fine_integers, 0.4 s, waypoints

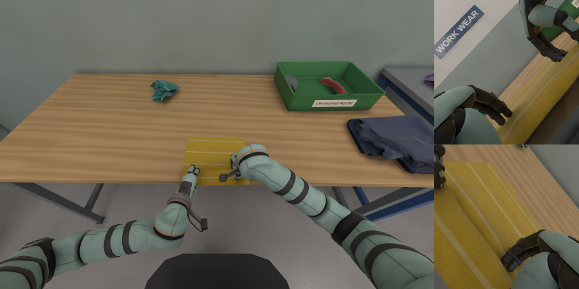R 438 -66 16, -12 -1 -99, 98 14 -12, 40, tips 13 14 105, 17 66 105, 4 65 105. L 410 76 12, 54 -8 -84, -83 12 -54, 47, tips 13 -9 104, 18 -70 105, 3 -69 105. Base. Head 0 43. Camera 151 0 541, 62 0 -78, 0 -100 0
43818,-6647,1564,-20096,-23079,1341,3964,1271,1351,10455,1701,6616,10460,363,6533,10507,41029,7615,1246,-17745,20403,-6007,4744,1266,-940,10405,1806,-6960,10510,305,-6929,10500,0,0,0,-6,7516

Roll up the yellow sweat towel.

43812,-6664,1559,-20093,-23077,1338,3943,1270,1272,10456,1805,6609,10563,365,6544,10513,42208,7658,1926,-17738,20401,-6011,4775,1280,-918,10406,1802,-6974,10511,308,-6942,10503,-5,-2,0,-12,7515
